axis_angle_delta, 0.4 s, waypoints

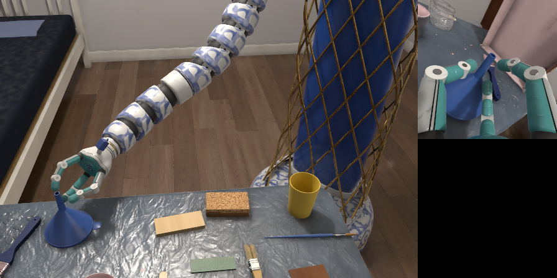R 982 -238 102, 97 22 -12, 22 -98 0, 37, tips 0 -27 147, 22 13 147, -23 13 147. Camera 1243 419 732, -61 -51 -60, -64 77 0

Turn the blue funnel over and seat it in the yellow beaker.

position: 1.9 0.3 -0.4; rotation: -0.15 0.99 0.09 0.6; gripper: 1.0; thumb: 0.0 0.8 0.0; index: -0.8 -0.5 0.0; middle: 0.8 -0.5 0.0
